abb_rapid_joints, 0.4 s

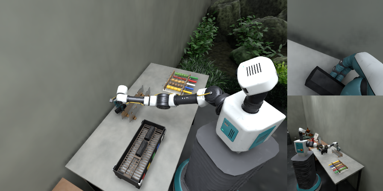R joints 51 41 41 12 -76 37, 497 -665 30, -9 20 -97, 40 -89 -22, 32, tips 15 23 124, 23 70 125, 7 70 125, -10 41 58, -21 41 52. Torso joints 293. Base. Camera 609 265 1030, -24 -68 -69, -92 39 -6
MoveAbsJ [50.9,41.2,41.2,12.3,-75.6,37.4], vmax, fine, tool0;
g_MoveTo 32.4;
Set_thumb [15.0,22.9,124.1];
Set_index [23.5,70.3,125.1];
Set_middle [6.6,70.3,125.3];
Set_ring [-9.5,40.6,57.8];
Set_little [-21.4,40.6,52.4];
Set_torso [292.9];
Set_base [0.0,0.0,0.0];

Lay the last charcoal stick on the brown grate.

MoveAbsJ [51.1,40.9,54.0,8.4,-87.8,44.1], vmax, fine, tool0;
g_MoveTo 17.9;
Set_thumb [17.0,39.9,120.1];
Set_index [22.5,61.7,123.3];
Set_middle [6.3,61.8,123.0];
Set_ring [-10.5,41.6,56.8];
Set_little [-21.1,40.8,52.1];
Set_base [0.0,0.1,0.0];
